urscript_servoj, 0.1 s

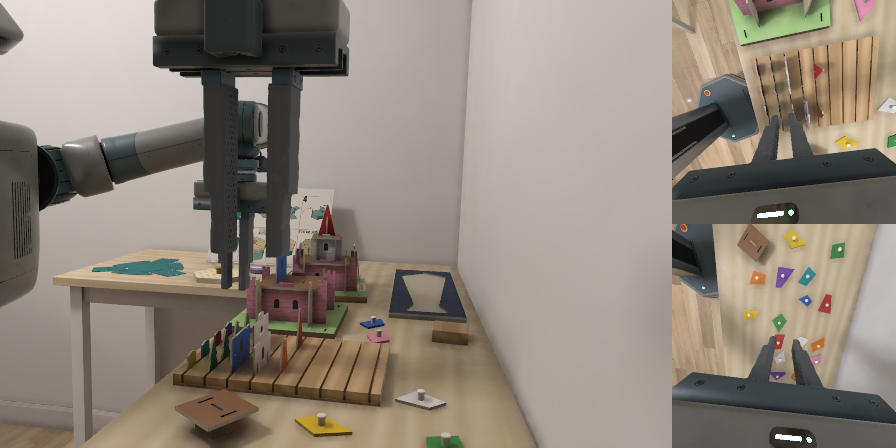R joints 139 57 -125 91 -65 98 -46, 561 -459 288, 0 0 -100, 96 -27 0, 30. L joints 107 19 -94 112 106 -86 -11, 488 9 149, -1 1 -100, 97 -24 -1, 19. Torso joints 591. Base. Camera 600 -832 340, 6 99 -11, 100 -6 3
servoj([2.4344, 0.9979, -2.1785, 1.5943, -1.1431, 1.7147, -0.8098]) # right
rq_move(195) # right
servoj([1.8693, 0.3258, -1.6352, 1.9622, 1.8466, -1.5038, -0.1971]) # left
rq_move(218) # left
set_torso([0.591])
set_base([0.000, 0.000, 0.0000])

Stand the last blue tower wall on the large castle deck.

servoj([2.4358, 0.9974, -2.1778, 1.5942, -1.1418, 1.7160, -0.8092]) # right
servoj([1.8066, 0.2560, -1.6778, 1.9039, 1.7723, -1.4560, -0.1813]) # left
set_base([0.000, 0.000, -0.0006])
